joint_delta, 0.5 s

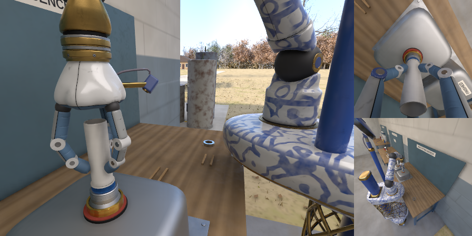R joints -74 38 3 84 -2 57 -58, 180 519 208, -1 1 -100, -72 69 1, 26, tips 0 -21 146, 18 11 146, -18 11 146. Torso joints 579. Base. Camera -91 616 349, 69 -67 -27, -70 -72 0

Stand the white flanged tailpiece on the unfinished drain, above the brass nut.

R501507501503499491501475t500506498i491496496m509495496 B500500500
